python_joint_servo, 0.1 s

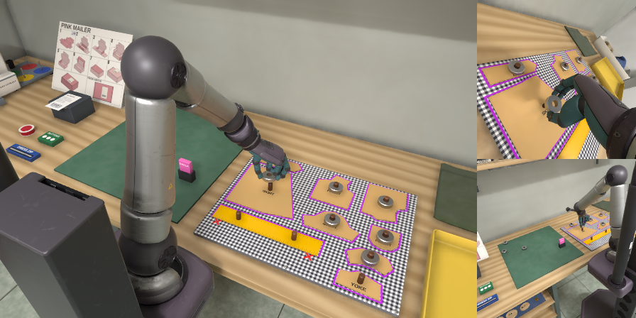R joints 8 15 10 117 -55 43 101, 479 -90 75, 0 0 -100, 49 -87 0, 34, tips 15 22 124, 23 70 125, 6 70 125, -10 42 56, -22 42 51. Torso joints 562. Base. Camera -260 -371 746, 70 36 -61, 45 -89 -1
arm.servo_j([0.146, 0.257, 0.166, 2.046, -0.965, 0.750, 1.769])
arm.gripper.move(0.034)
arm.move_thumb(0.015, 0.022, 0.124)
arm.move_index(0.023, 0.070, 0.125)
arm.move_middle(0.006, 0.070, 0.125)
arm.move_ring(-0.010, 0.042, 0.056)
arm.move_little(-0.022, 0.042, 0.051)
torso.move(0.562)
base.move(0.000, 0.000, 0.000)

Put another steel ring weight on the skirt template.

arm.servo_j([0.149, 0.285, 0.155, 2.046, -0.994, 0.722, 1.784])
arm.gripper.move(0.019)
arm.move_thumb(0.017, 0.043, 0.119)
arm.move_index(0.023, 0.060, 0.123)
arm.move_middle(0.006, 0.060, 0.122)
arm.move_ring(-0.011, 0.042, 0.057)
